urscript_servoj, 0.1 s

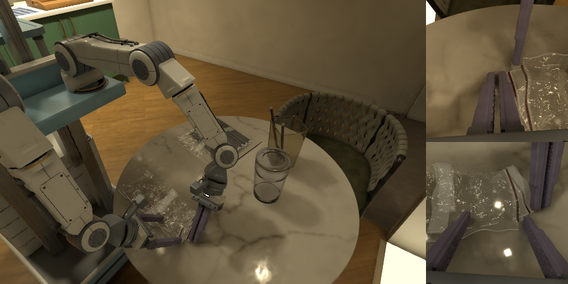R joints -6 67 98 94 41 23, 747 26 766, 17 68 -72, 97 -26 -1, 80. L joints 2 76 65 51 52 53, 823 51 766, 2 -62 -78, -100 -3 0, 5. Torso joints 713. Camera 1072 -223 1411, -43 63 -64, 83 56 0
servoj([-0.1106, 1.1626, 1.7087, 1.6416, 0.7126, 0.4022]) # right
rq_move(1) # right
servoj([0.0305, 1.3216, 1.1376, 0.8988, 0.9137, 0.9180]) # left
rq_move(238) # left
set_torso([0.713])

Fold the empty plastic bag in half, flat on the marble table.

servoj([-0.1116, 1.1697, 1.7012, 1.6369, 0.7095, 0.4107]) # right
rq_move(0) # right
servoj([0.0098, 1.3699, 1.0294, 0.8380, 0.9933, 0.9424]) # left
rq_move(230) # left
